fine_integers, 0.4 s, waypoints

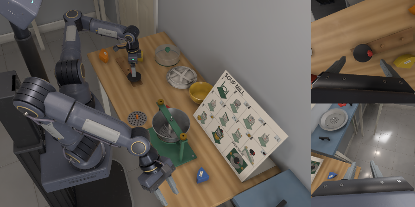R 308 -489 305, 29 -50 -82, -86 -51 0, 42. L 386 359 99, 0 0 -100, 24 97 0, 105. Base. Camera 152 -863 1225, 19 63 -76, 96 -28 0
30809,-48950,30512,23788,-13550,7511,4247,38646,35894,9898,3792,31164,43,10544,0,0,0

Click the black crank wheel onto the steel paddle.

30794,-48956,30507,23786,-13552,7514,4247,38490,35781,3221,3654,31193,38,10545,2,-6,1
